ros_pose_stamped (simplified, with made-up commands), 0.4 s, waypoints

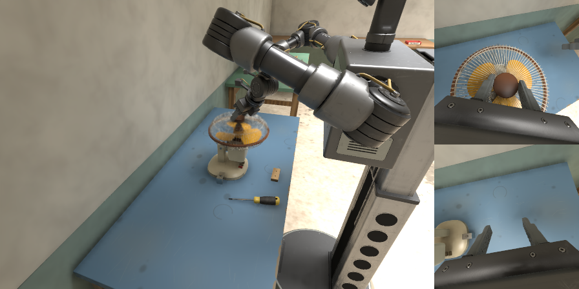R 519 -384 214, 54 5 -84, 9 -100 -1, 66. L 458 -64 283, 53 -32 -78, -52 -85 0, 50. Base. Camera 206 800 728, 32 -78 -55, -93 -36 -3
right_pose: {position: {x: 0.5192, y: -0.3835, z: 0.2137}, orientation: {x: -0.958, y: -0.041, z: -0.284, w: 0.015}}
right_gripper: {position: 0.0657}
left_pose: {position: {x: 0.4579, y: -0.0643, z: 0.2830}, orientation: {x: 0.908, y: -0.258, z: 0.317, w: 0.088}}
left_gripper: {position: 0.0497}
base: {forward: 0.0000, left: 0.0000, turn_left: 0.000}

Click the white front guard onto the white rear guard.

right_pose: {position: {x: 0.5207, y: -0.3829, z: 0.2139}, orientation: {x: -0.958, y: -0.041, z: -0.283, w: 0.015}}
left_pose: {position: {x: 0.4575, y: -0.0643, z: 0.2859}, orientation: {x: 0.914, y: -0.254, z: 0.305, w: 0.086}}
left_gripper: {position: 0.0405}
base: {forward: -0.0001, left: 0.0000, turn_left: 0.001}
